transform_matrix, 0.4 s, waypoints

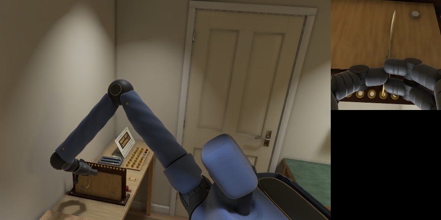R 515 -842 198, -31 -67 -67, 91 -42 0, 0, tips 0 -10 158, 15 6 159, -15 8 161. Base. Camera 442 475 1073, -26 -91 -33, -97 25 7
matrix: 0.283 0.908 -0.309 0.515 0.608 -0.419 -0.674 -0.842 -0.742 0.003 -0.671 0.198; gripper: 0.000; thumb: 0.000 -0.010 0.158; index: 0.015 0.006 0.159; middle: -0.015 0.008 0.161
base: 0.000 0.000 0.000

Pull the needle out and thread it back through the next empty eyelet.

matrix: 0.247 0.909 -0.335 0.503 0.538 -0.417 -0.732 -0.867 -0.806 0.001 -0.592 0.221; thumb: 0.000 -0.008 0.157; index: 0.015 0.005 0.158; middle: -0.015 0.006 0.159
